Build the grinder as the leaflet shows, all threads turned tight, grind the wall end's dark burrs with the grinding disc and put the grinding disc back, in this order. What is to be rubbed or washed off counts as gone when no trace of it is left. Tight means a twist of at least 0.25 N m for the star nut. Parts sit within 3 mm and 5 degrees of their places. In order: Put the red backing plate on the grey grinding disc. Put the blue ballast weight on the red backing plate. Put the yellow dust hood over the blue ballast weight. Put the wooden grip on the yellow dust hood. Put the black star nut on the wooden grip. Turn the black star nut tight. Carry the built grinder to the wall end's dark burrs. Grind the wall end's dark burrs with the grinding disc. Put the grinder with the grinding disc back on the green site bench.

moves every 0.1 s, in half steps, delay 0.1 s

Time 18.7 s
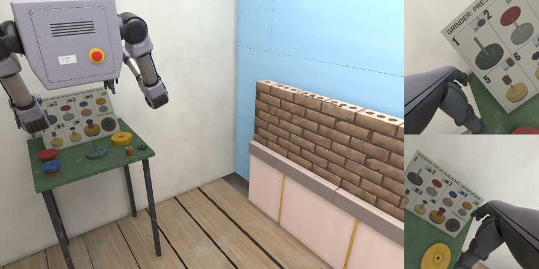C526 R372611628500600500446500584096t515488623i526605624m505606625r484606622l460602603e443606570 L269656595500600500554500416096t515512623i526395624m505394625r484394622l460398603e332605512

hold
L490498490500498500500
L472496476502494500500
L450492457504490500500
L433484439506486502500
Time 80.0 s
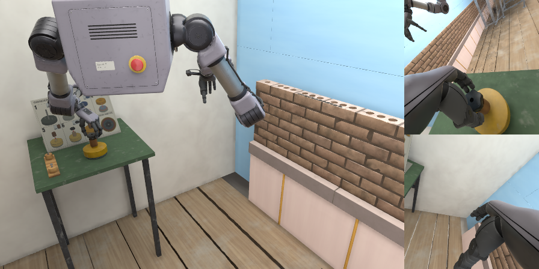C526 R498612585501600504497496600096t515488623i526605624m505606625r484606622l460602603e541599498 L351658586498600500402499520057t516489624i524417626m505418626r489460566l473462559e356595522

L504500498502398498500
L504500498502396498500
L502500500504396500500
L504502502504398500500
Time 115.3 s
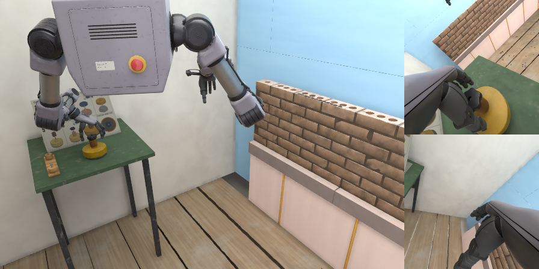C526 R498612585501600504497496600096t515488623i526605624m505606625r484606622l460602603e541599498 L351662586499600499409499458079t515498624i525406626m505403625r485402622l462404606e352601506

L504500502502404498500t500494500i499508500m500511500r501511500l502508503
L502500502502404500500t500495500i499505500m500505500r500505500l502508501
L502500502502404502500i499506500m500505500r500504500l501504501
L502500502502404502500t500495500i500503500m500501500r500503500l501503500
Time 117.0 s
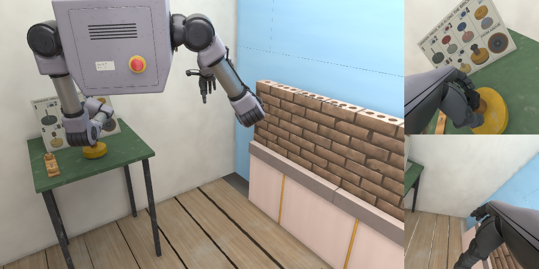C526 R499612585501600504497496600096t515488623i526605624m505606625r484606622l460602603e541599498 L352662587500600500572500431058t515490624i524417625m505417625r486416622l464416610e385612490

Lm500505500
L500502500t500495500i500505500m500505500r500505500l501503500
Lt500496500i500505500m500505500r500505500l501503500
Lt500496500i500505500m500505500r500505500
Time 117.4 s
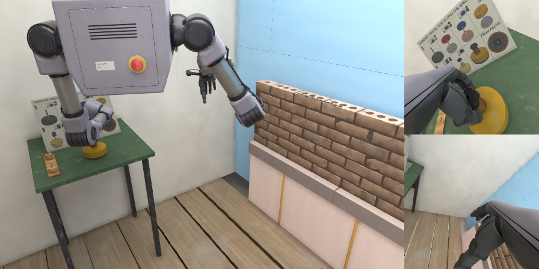C526 R499612585501600504497496600096t515488623i526605624m505606625r484606622l460602603e541599498 L351663587500600500572500431047t515484624i523423625m505422625r486422622l465420610e385612490

Lt500496500i500505500m500505500r500505500l501503500
Lt500496500i500505500m500505500r500505500l501503500
Lt500501500i500505500m500505500r500505500
Lt500494499i500503499m500502499r500506500l501504500
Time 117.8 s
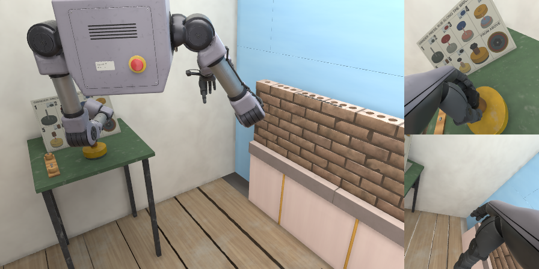C526 R499612585501600504497496600096t515488623i526605624m505606625r484606622l460602603e541599498 L351663587500600500572500431038t515481624i523428625m505428626r487428622l466424610e385612490

L500500498t502476494i499511497m500506497l501506500
Lt504461486i499518494m500509496l502507500
Lt504459484i498521494m500512496
L498496500i498522493m500515496l501503500
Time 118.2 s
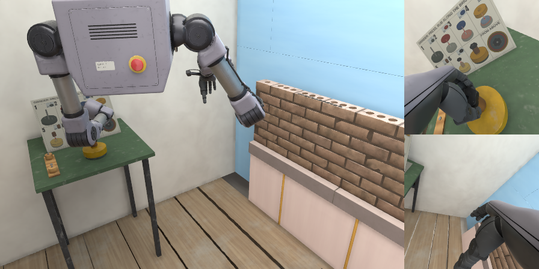C526 R499612585501600504497496600096t515488623i526605624m505606625r484606622l460602603e541599498 L352664587500600500572500431033t516476623i523429625m505427625r487433622l467430610e385612489

L498484502i498522493r500501500l501503500
L498470502
L498450506i498523493m500516495r501507498
L498432506
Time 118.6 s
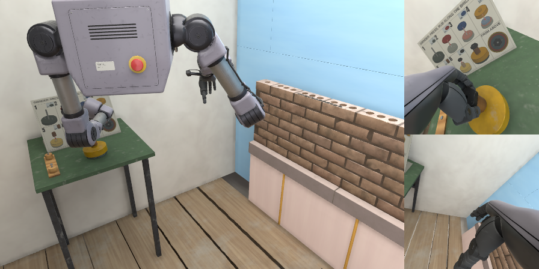C526 R499612585501600504497496600096t515488623i526605624m505606625r484606622l460602603e541599498 L352661586500600500572500431032t514475623i523429624m505427626r487432622l468434610e385612489

L496412504
L498406504
L498406506
L500408504
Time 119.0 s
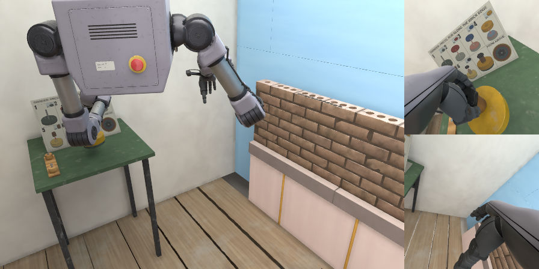C526 R499612585501600504497496600096t515488623i526605624m505606625r484606622l460602603e541599498 L352644586500600500572500431032t514475623i523430625m505428625r488434622l468434610e385612491

L498410502
L498412502
L498410504
L498410504
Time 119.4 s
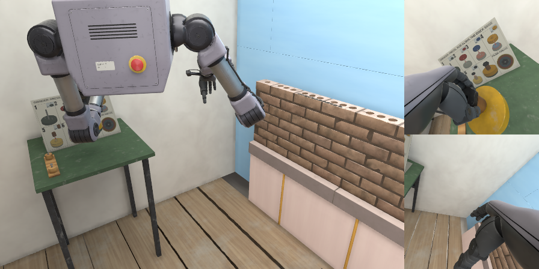C526 R499612585501600504497496600096t515488623i526605624m505606625r484606622l460602603e541599498 L352624586500600500572500431032t514475623i523430625m505428625r488434622l468434610e385611498

L496410502
L490418500
L482442498
L476462496
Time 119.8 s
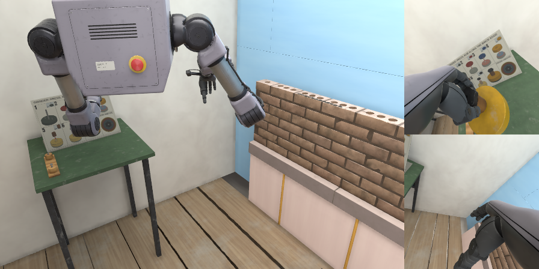C526 R499612585501600504497496600096t515488623i526605624m505606625r484606622l460602603e541599498 L350610586500600500572500431031t514475623i523430625m505428625r488434622l468434610e384609504

L482480496
hold
hold
Lt506463485
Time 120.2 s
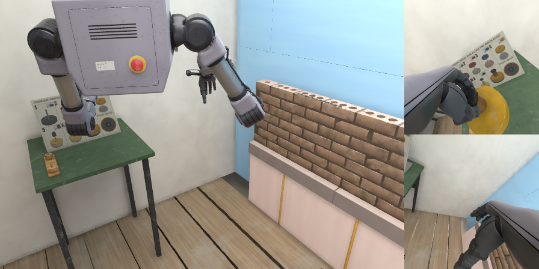C526 R499612585501600504497496600096t515488623i526605624m505606625r484606622l460602603e541599498 L348607585500600500572500431031t514475623i523430625m505428625r488434622l468434610e379608505

hold
L498490502
L498490504
L496490504
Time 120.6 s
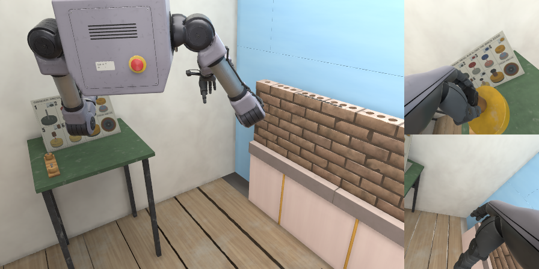C526 R499612585501600504497496600096t515488623i526605624m505606625r484606622l460602603e541599498 L348607585500600500572500431031t516475623i523430625m505428625r488435622l468434610e379608506

Lr500504498
hold
hold
Li498522494r500505498
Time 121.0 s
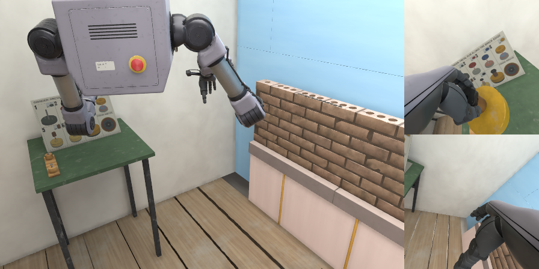C526 R499612585501600504497496600096t515488623i526605624m505606625r484606622l460602603e541599498 L347607585500600500572500431031t516475623i523430625m505428625r488434621l468434610e379608506

B501501499
B503502495
B506503489
B509504484
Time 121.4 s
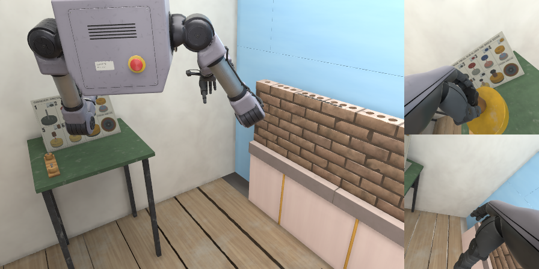C526 R500612585501600504499496600096t515488623i526605624m505606625r484606622l460602603e540599498 L348607588500600500571500430032t516475623i523429625m505428625r488435621l468434610e378608508

B512505479
B515506474
B517507468
B520508463
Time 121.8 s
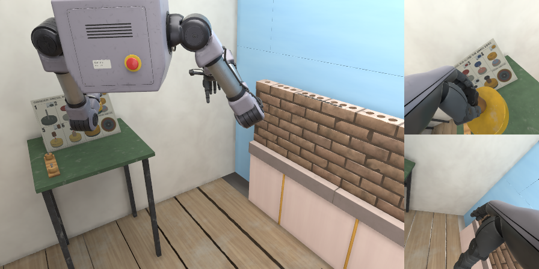C526 R505612586501600504505496600096t515488623i526605624m505606625r484606622l460602603e540599497 L354607599500600500566500425032t516475623i523429625m505428625r488435621l468434610e378608515

B523509458
B525511454
B528512450
B530512445
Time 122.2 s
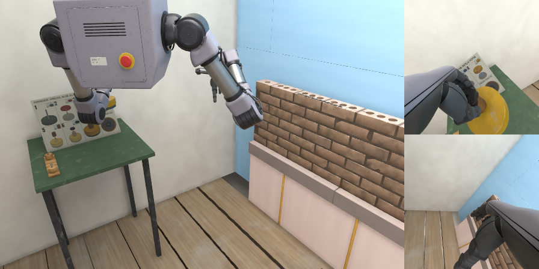C526 R515612587502600504518496598096t515488623i526605624m505606625r484606622l460602603e538599494 L367607620500600500556500417032t516475623i523430625m505428625r488435621l468434610e380608533

B533512441
B535513437
Lt503463485i498523492m500516494r500504499 B536514435
B537515432
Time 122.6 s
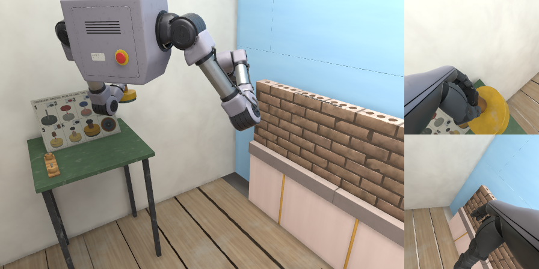C526 R531612586502600503538496592096t515488623i526605624m505606625r484606622l460602603e534599489 L394607649500600500537500407032t516475623i523430625m505428625r488435621l468434610e389608564

B540515428
B542516425
B543516423
B544516421
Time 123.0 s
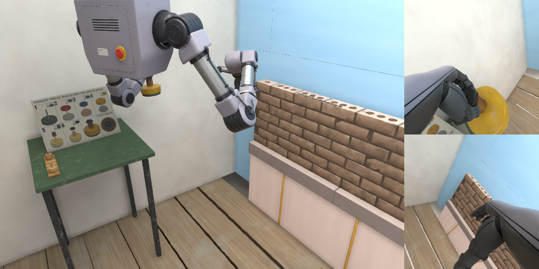C526 R546612582503600503556496583096t515488623i526605624m505606625r484606622l460602603e530599487 L424607671500600500518500402031t515476623i523430625m505428625r488434622l468434610e400608584

Li498521493r500506498 B545517420
B546517418
B546517418
B546517417
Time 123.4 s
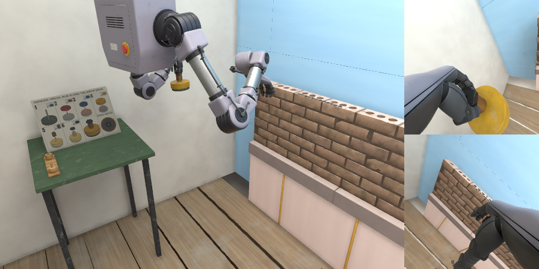C526 R563612572504600502575496566096t515488623i526605624m505606625r484606622l460602603e524599484 L466607689500600500493500400031t514475623i523431625m505428625r488434622l468434610e422608611

B547517415
L502490502500500498500 B547514416
B546507417
B547503417
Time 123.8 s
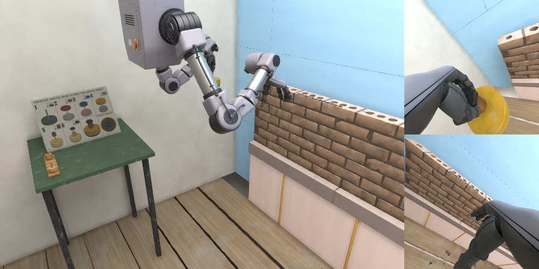C526 R580612555504600501591496542096t515488623i526605624m505606625r484606622l460602603e516599482 L522607695500600500464500407031t514475623i523431625m505428625r488434622l468434610e461608635

B548504417
B548508417
B545512420
L498492502 B543515423
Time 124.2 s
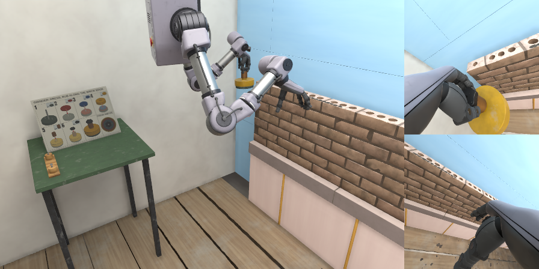C526 R591612536504600500598496520096t515488623i526605624m505606625r484606622l460602603e513599479 L566607685500600500444500417031t514475623i522431625m505428625r488434622l468434610e488608640

Lt506463485 B542516424
B542516425
B539515429
B538515431
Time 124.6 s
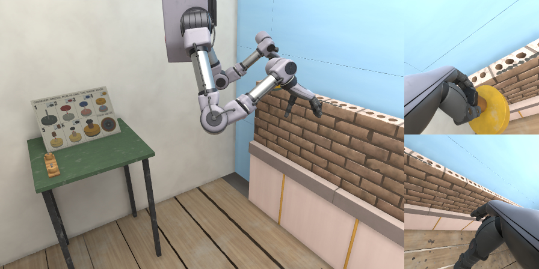C526 R596612519504600499600496497096t515488623i526605624m505606625r484606622l460602603e508599481 L606607670500600500427500432031t516476623i522431625m505428625r488435621l468434610e520608643

B537514434
B534513439
B532512442
B529512447
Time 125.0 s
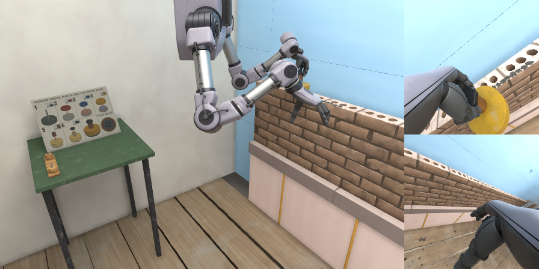C526 R598612504504600498597496478096t515488623i526605624m505606625r484606622l460602603e503599484 L637607650500600500415500448031t516476623i522431625m505429625r488435621l468434610e549608640

B527511451
B524510456
B522509460
Lt503463485r500504499 B520508464
